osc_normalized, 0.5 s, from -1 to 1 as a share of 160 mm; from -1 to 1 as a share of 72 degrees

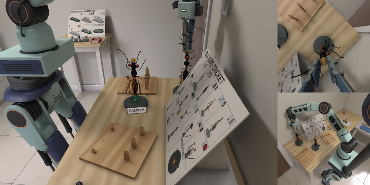R 636 139 237, 1 0 -100, 56 83 0, 19. Base. Camera 532 -727 489, -12 86 -49, 99 12 -5

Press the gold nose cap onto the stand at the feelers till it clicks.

[0.000, 0.000, 0.079, 0.000, 0.000, 0.000, 0.99, 0.000, 0.000, 0.000]
